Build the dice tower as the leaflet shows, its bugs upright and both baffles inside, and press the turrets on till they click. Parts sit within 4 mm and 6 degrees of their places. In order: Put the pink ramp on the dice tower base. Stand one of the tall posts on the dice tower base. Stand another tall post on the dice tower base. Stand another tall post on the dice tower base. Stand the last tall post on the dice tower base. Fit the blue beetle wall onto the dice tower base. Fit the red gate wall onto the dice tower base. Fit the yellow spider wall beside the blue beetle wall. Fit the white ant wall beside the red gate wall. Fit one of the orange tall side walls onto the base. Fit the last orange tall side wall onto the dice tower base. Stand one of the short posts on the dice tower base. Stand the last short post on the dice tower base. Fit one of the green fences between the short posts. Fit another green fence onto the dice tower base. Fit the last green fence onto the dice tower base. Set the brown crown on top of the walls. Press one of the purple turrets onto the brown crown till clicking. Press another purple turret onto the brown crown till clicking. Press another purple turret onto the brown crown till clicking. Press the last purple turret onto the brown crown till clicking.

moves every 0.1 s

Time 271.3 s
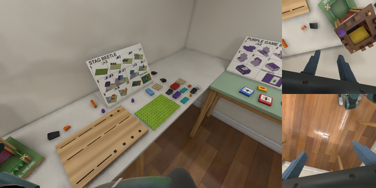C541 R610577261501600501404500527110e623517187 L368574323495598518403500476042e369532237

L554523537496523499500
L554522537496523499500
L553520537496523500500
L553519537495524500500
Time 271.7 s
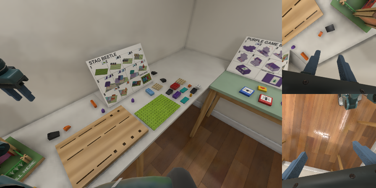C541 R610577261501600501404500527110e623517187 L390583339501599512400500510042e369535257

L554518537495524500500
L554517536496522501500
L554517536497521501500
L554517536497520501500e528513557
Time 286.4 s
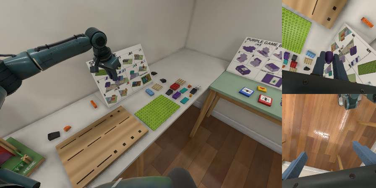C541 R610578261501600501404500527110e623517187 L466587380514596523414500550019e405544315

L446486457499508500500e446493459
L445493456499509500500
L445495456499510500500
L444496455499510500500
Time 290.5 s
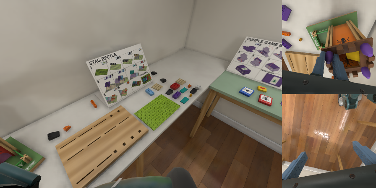C541 R610578261501600501404500527110e623517187 L354590292521596517440499580019e376540215

L500507501
L500509501
L500511501
L500511500
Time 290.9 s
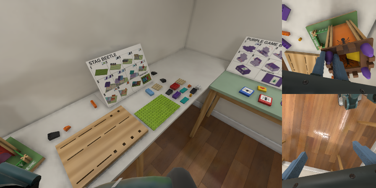C541 R610578261501600501404500527110e623517187 L354590292521596517440498580019e375540216

hold
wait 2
L500505500
L500501500499501500510
L500500500
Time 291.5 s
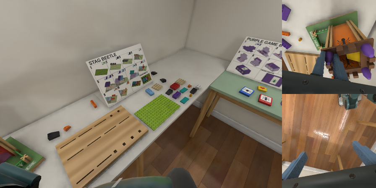C541 R610578261501600501404500527110e623517187 L354591292521596517440498580019e376540215

L500500500499500500500
hold
hold
hold
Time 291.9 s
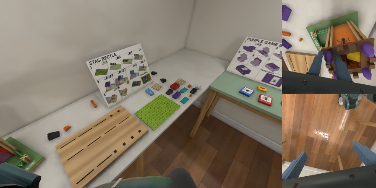C541 R610577261501600501404500527110e623517187 L355591292521596516441499581029e376540215

L500491500
L501481500500500500540
L505468498500500500540
L512460495500500500540
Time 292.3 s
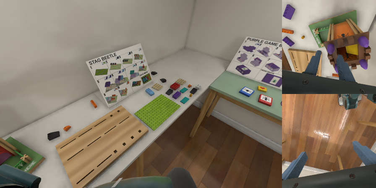C541 R610577261501600501404501527110e623517187 L356581291521596516441499581042e376538215

L525467489500500500540
L536480484500500500540e512500478
L534491484500500499540
L524496489500500499535
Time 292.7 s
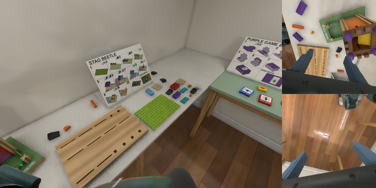C541 R610577261501600501404500527110e623517187 L368573286520597516441499580078e380536208

L513500495
hold
hold
hold
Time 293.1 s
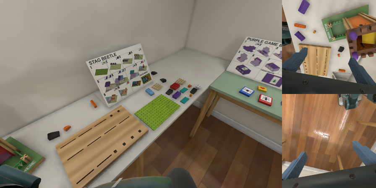C541 R610577261501600501404500527110e623517187 L371573285521596516441499580100e381536206

L500500500
hold
hold
hold
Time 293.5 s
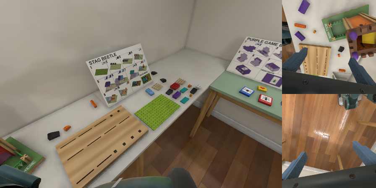C541 R610577261501600501404500527110e623517187 L371573285521596516441499581100e381536206

hold
hold
hold
hold
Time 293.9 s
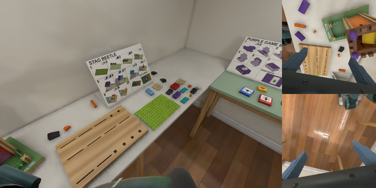C541 R610577261501600501404500527110e623517187 L371573285521596516441499581100e381536206

done
